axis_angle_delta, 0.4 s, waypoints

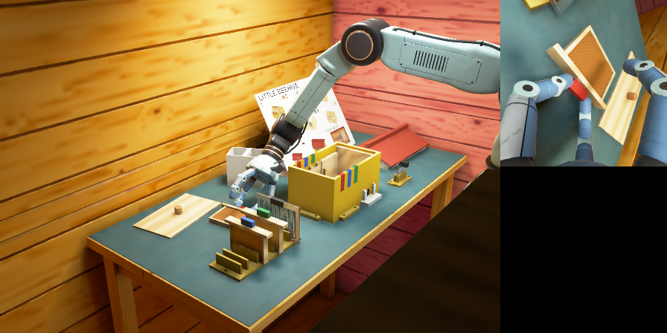R 629 62 27, 21 74 -64, 92 7 38, 60, tips 0 -25 147, 55 31 147, -21 15 148. Base. Camera 98 1192 663, 38 -84 -39, -92 -40 -3

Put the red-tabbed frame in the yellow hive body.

position: 0.0 0.1 0.5; rotation: -0.98 0.21 0.01 2.5; gripper: 4.5; thumb: 0.0 0.7 -0.3; index: 0.1 0.0 0.0; middle: 0.4 -1.2 -0.4
base: 0.0 0.0 0.0
